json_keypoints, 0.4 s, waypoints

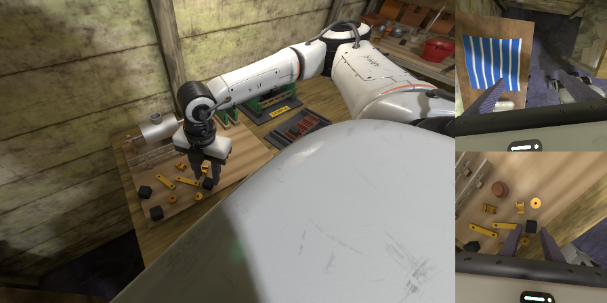R 370 -225 61, 0 0 -100, -92 -40 0, 45. L 466 398 295, 0 0 -100, 0 -100 0, 128. Base. Head -46 50. Camera 123 -55 529, 45 -46 -77, -72 -70 0
{"right": {"points": [369.6, -225.5, 181.0, 399.6, -212.3, 61.1, 340.1, -238.2, 60.9]}, "left": {"points": [465.5, 397.7, 414.8, 465.6, 323.7, 294.7, 465.5, 471.7, 294.8]}, "base": [0.0, 0.0, 0.000], "head": [-0.802, 0.874]}

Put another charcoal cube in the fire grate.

{"right": {"points": [370.0, -224.7, 158.4, 399.9, -211.5, 38.5, 340.5, -237.5, 38.3]}, "left": {"points": [465.7, 397.5, 414.7, 465.8, 323.6, 294.7, 465.7, 471.6, 294.7]}, "base": [-0.3, 0.0, 0.000]}
